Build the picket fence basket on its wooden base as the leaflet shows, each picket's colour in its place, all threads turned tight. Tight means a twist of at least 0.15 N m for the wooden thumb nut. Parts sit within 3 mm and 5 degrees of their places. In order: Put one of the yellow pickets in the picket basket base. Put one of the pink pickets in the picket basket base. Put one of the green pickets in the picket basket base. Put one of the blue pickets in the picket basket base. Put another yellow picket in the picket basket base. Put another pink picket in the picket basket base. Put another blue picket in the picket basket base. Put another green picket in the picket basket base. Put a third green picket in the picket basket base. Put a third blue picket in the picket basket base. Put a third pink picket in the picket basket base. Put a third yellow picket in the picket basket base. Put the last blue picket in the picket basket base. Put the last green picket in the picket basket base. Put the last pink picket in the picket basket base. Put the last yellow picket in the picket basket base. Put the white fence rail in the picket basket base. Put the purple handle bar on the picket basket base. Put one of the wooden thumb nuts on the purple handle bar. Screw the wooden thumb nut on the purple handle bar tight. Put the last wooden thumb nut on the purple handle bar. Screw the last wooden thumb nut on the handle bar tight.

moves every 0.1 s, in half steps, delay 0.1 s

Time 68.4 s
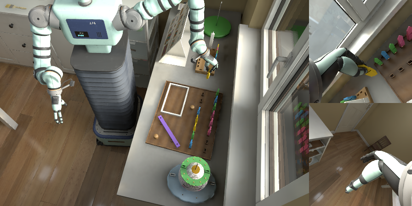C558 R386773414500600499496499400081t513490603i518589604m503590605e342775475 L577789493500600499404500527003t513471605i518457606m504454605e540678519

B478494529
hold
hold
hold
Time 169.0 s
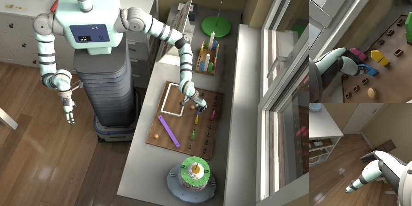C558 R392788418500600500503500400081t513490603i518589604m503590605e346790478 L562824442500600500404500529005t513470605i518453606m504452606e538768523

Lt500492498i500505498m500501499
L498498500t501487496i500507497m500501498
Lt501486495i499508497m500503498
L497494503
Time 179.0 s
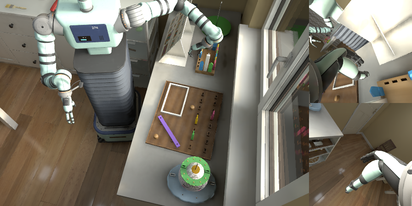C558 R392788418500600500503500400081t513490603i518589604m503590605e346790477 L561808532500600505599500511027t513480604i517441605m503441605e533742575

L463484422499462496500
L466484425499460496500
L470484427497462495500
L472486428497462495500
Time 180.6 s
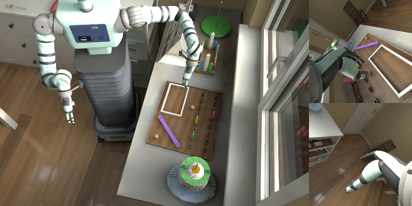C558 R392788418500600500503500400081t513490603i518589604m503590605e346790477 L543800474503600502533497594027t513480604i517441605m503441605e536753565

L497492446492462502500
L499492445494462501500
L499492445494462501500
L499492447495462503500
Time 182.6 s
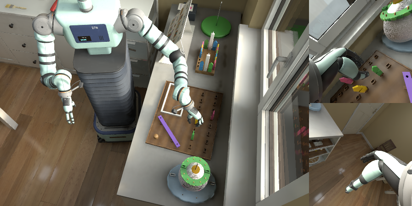C558 R392788418500600500503500400081t513490603i518589604m503590605e346790478 L550807408495599488409500541027t513480604i517441605m503441605e528773498

L500538490500486500500
L500522500
hold
hold
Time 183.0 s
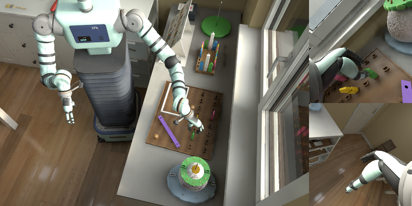C558 R392788418500600500503500400081t513490603i518589604m503590605e346790478 L550816404495599487404499529027t513480604i517441605m503441605e523775492

hold
hold
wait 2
L497494505
hold
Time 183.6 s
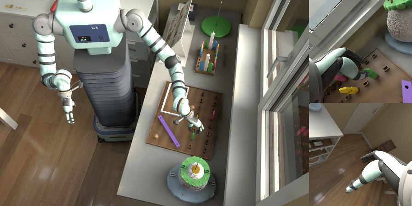C558 R392788418500600500503500400081t513490603i518589604m503590605e346790478 L550816404495599487404499529027t513480604i517441605m503441605e523775492

L498496502
hold
hold
L500506502500498498500t500495500i500504500m500504500
L500518502
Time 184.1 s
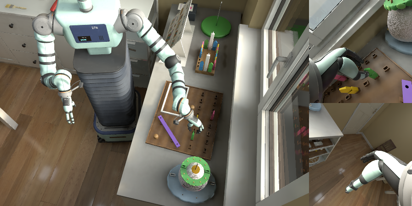C558 R392788418500600500503500400081t513490603i518589604m503590605e346790478 L550816404495599487404499529027t513480604i517441605m503441605e523775492

L500526502t500495500i500504500m500504500
L500528502t500496500i500504500m500505500
L498522502t500496500i500504500
L498516502t500496500i500504500m500505500
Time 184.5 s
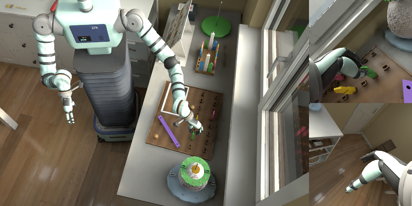C558 R392788418500600500503500400081t513490603i518589604m503590605e346790478 L551822404496599487404500529017t513475604i517446605m503446605e522776492

Lt500496500i500504500m500505500
L496500501t500496500i500504500m500505500
Lt500496500i500504500m500505500
L498496502t500495500i500505500m500505500
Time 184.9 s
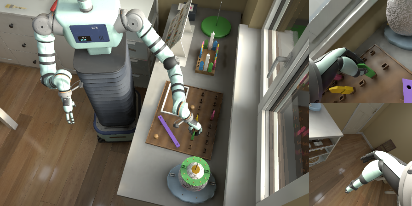C558 R392788418500600500503500400081t513490603i518589604m503590605e346790478 L551825404496599487404500529007t513470605i517451605m503452605e521776492

Lt499500500i500505500m500499500
Lt500496498i500502499m500501499
Lt501491496i500503498m500502498
L498494502t502486495i500505497m500505498
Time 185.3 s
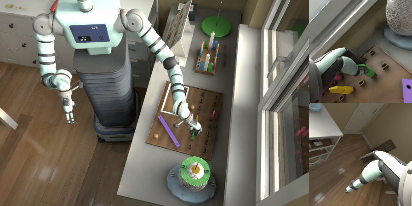C558 R392788418500600500503500400081t513490603i518589604m503590605e346790478 L551825404496599487404500529005t513471605i518454606m503453606e521776492

L498482502t501488496
L498466502
L497456503500506500500
L497448503500512500500
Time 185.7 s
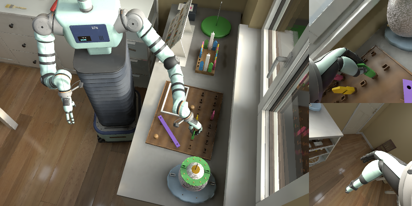C558 R392788418500600500503500400081t513490603i518589604m503590605e346790478 L551821404496599487404500529003t513468604i518453605m503454605e522776492

L498436509500520500500e528482518
L498426519500526500500e539478531
L494428538500532500500e541480551
L489438555500536500500
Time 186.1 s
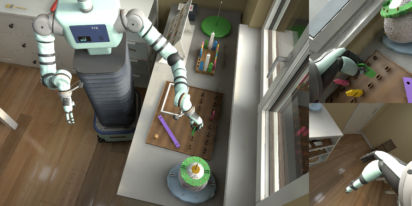C558 R392788418500600500503500400081t513490603i518589604m503590605e346791478 L551810405495599487408501540003t513468604i518453605m503454605e528773497

L486460568500538502500
L483482575500538502500
L483494575500538500500
L482502571502538502500
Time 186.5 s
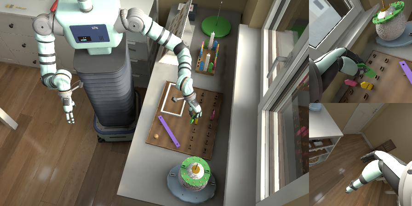C558 R392788418500600500503500400081t513490603i518589604m503590605e346790478 L548800420492599489425501566003t513468604i518453605m503454605e537769515

L484506569502538502500
L484508567502538502500
L486510566502538502500
L487510566500538500500
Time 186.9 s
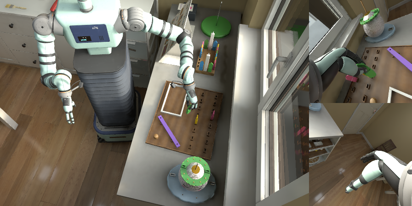C558 R392788418500600500503500400081t513490603i518589604m503590605e346790477 L545802435489599493447500585003t513468604i518453605m503454605e540765533

L487510564500538500500
L487510562500536502500
L489510562502536502500
L491508561502538502500e490490547
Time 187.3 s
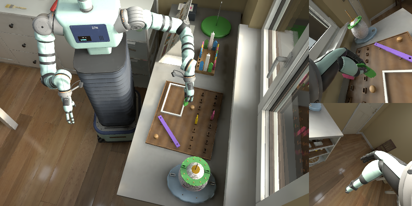C558 R392788418500600500503500400081t513490603i518589604m503590605e346790477 L542804449488599496473501596003t513468604i518453605m503454605e539761547

L491508561500538502500e487492546
L492508561500538500500e488490541
L492506561502538500500e489492535
L494506560502538502500
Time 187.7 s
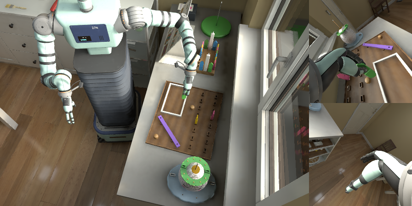C558 R392788418500600500503500400081t513490603i518589604m503590605e346790477 L540807463487599500502500600003t513468604i518453605m503454605e537759558

L496506560502536502500
L496506560502536502500
L499506562500538502500
L501506561500538500500t501490497i499507497m501505497
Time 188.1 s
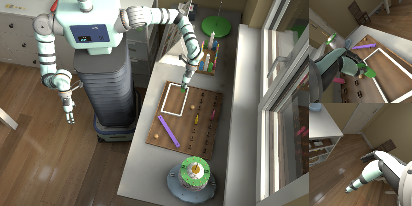C558 R392788418500600500503500400081t513490603i518589604m503590605e346791477 L540808476488599505530499595003t513468604i518453605m503454605e534757565

L501506561502538500500
L503504561502538502500
L507504562502538502500
L507504564502538502500
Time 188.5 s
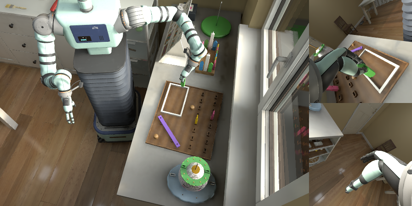C558 R392788418500600500503500400081t513490603i518589604m503590605e346791477 L540810488489599508553499585003t513469604i518453605m504454605e532756569

L509502563502538502500
L513502563502536500500
L515502562502536500500
L518502564502538502500
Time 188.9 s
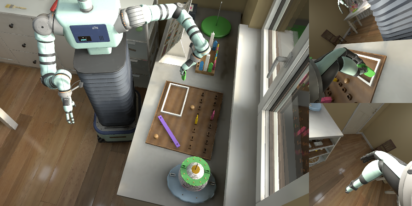C558 R392788418500600500503500400081t513490603i518589604m503590605e346791477 L543811503492599511577499563003t513469604i517453605m504454605e531752572

L520502563502538502500
L522502565502538500500
L526502566502538500500
L530502565502538500500
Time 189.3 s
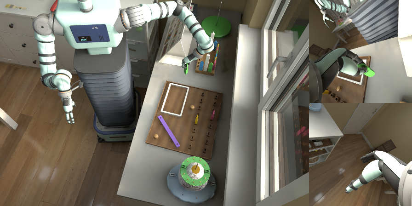C558 R392788418500600500503500400081t513490603i518589604m503590605e346791477 L547812517495599513592500538003t513469604i517453605m504454605e532748573

L534502564502538500500
L539502567502538500500
L545502568502538500500
L549502567502536500500
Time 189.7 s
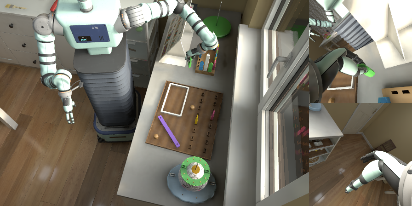C558 R392788418500600500503500400081t513490603i518589604m503590605e346791477 L555813531498599514599500510003t513469604i517453605m504454605e533745573

L550504563502534500500e504510489
L546504554502530500500
L529502533502518498500
hold
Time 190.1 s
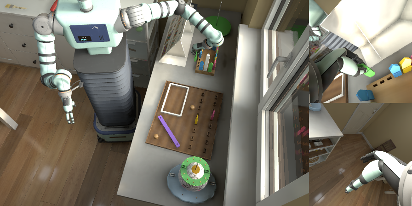C558 R392788418500600500503500400081t513490603i518589604m503590605e346790477 L567814544501599513599501485003t513469604i517453605m504454605e534746571

hold
hold
L514500516502506500500t500489496i500505498m500503499
L529504529502514500500
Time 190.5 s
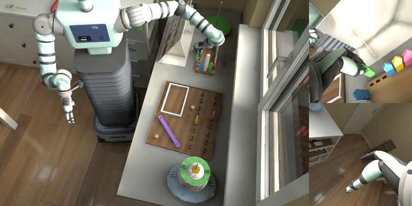C558 R391788418500600500503500400081t513490603i518589604m503590605e346790477 L568815546502599514598500482003t513469604i517453605m504454605e534747571

L527510523500512500500
L520512516500508500500
L508506509
L500500502
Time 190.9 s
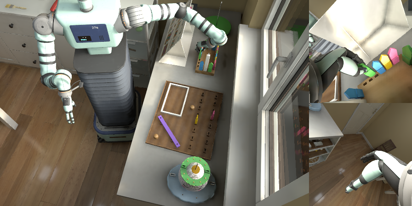C558 R392788418500600500503500400081t513490603i518589604m503590605e346790477 L574817550503599514597501474003t513468604i518453605m504454605e535750567

hold
L496496501500500498500
hold
L498498502
